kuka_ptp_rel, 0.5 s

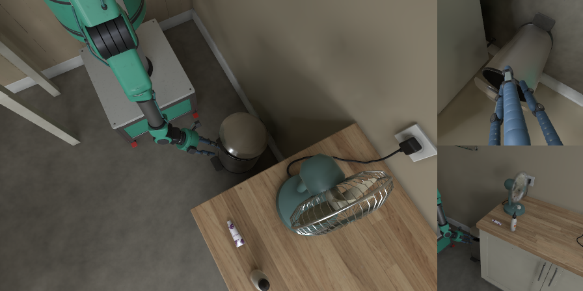R joints 1 64 81 26 110 44 -79, 618 178 368, 35 64 -68, -33 -60 -73, 49. Torso joints 152. Camera 961 12 1676, -25 14 -96, 46 89 1

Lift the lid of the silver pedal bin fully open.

PTP_REL {A1 -5.13, A2 -16.29, A3 7.26, A4 8.02, A5 4.26, A6 -1.28, A7 0.76}
GRIP(47.1)
